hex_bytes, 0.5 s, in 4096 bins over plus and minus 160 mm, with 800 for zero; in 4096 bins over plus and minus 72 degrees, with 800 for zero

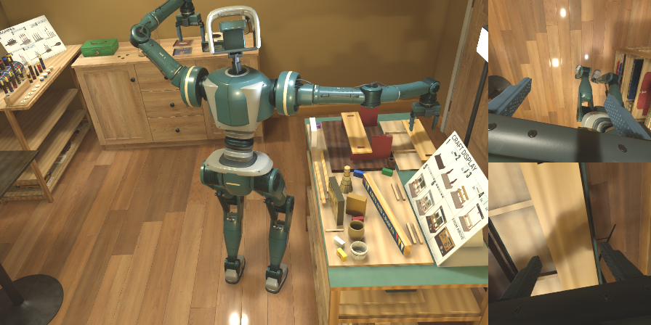R 717 1100 1659, 0 100 0, 100 0 -4, 88. L -318 741 2040, 0 100 0, 95 0 -31, 110. Base. Camera 2014, -5 59 80, 100 9 0

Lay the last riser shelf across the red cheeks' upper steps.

7F8805A90800800800328800800800800800800000800800800
